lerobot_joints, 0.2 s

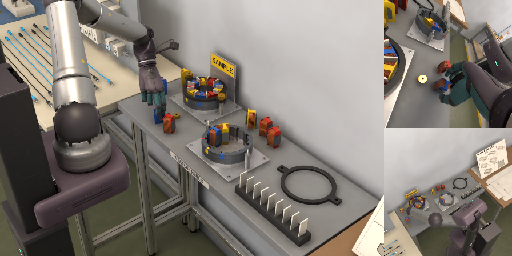R joints -67 54 -40 87 9 79 137, 419 223 914, 0 0 -100, -34 -94 0, 50, tips 15 14 124, 24 79 126, 6 79 125, -10 40 66, -21 39 60. Torso joints 706. Base. Camera -268 -969 1806, 46 67 -58, 81 -58 -2
{"j1.pos": -67.2, "j2.pos": 53.6, "j3.pos": -39.7, "j4.pos": 87.3, "j5.pos": 9.4, "j6.pos": 78.6, "j7.pos": 137.5, "grip.pos": 52, "thumb_x.pos": 15.3, "thumb_y.pos": 14.1, "thumb_z.pos": 123.8, "index_x.pos": 23.7, "index_y.pos": 79.0, "index_z.pos": 125.7, "middle_x.pos": 5.9, "middle_y.pos": 78.9, "middle_z.pos": 125.1, "ring_x.pos": -9.9, "ring_y.pos": 40.1, "ring_z.pos": 66.1, "little_x.pos": -21.3, "little_y.pos": 38.8, "little_z.pos": 59.6, "t1.pos": 706.4, "forward.pos": 0.0, "left.pos": 0.0, "turn_left.pos": 0.0}

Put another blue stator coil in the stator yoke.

{"j1.pos": -67.3, "j2.pos": 53.6, "j3.pos": -39.7, "j4.pos": 87.3, "j5.pos": 9.4, "j6.pos": 78.6, "j7.pos": 137.4, "grip.pos": 42, "thumb_x.pos": 15.3, "thumb_y.pos": 19.1, "thumb_z.pos": 123.9, "index_x.pos": 23.7, "index_y.pos": 74.0, "index_z.pos": 124.7, "middle_x.pos": 5.9, "middle_y.pos": 73.9, "middle_z.pos": 125.1, "ring_x.pos": -9.9, "ring_y.pos": 40.2, "ring_z.pos": 65.9, "little_x.pos": -20.6, "little_y.pos": 38.9, "little_z.pos": 59.1, "t1.pos": 706.4, "forward.pos": 0.0, "left.pos": 0.0, "turn_left.pos": 0.0}
